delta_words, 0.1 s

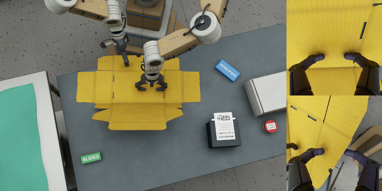R -90 1284 485, 12 89 -45, -33 46 82, 47, tips 0 -32 130, 0 31 130. L 35 1278 338, -1 98 -21, 100 0 -1, 46, tips 0 32 130, 0 -31 130. Base. Camera 1280, 0 97 24, 100 0 0

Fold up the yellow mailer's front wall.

R up 7 near 14 tipaway 0 close 1i500500500 L right 1 down 9 tipaway 0 open 4t500501503i500497505 B500500500
